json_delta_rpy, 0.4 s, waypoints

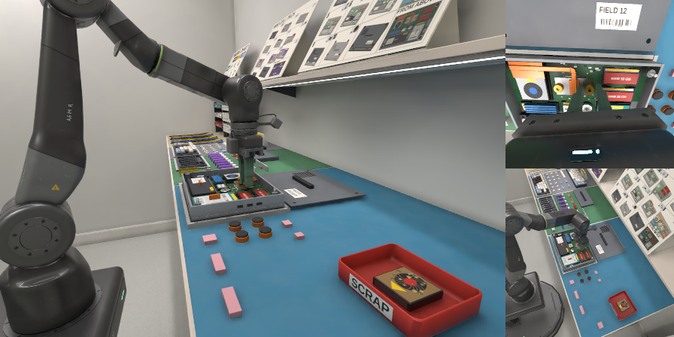R 498 90 49, 0 0 -100, 15 -99 0, 23. Base. Camera 322 -582 256, 27 93 -24, 96 -29 -3

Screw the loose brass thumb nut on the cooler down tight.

{"arm": {"position": {"x": -0.5, "y": -0.6, "z": 0.2}, "rotation": {"roll": 0.1, "pitch": -0.4, "yaw": -28.0}, "grip": 0.11}, "base": {"forward": -0.1, "left": 0.0, "turn_left": 0.0}}
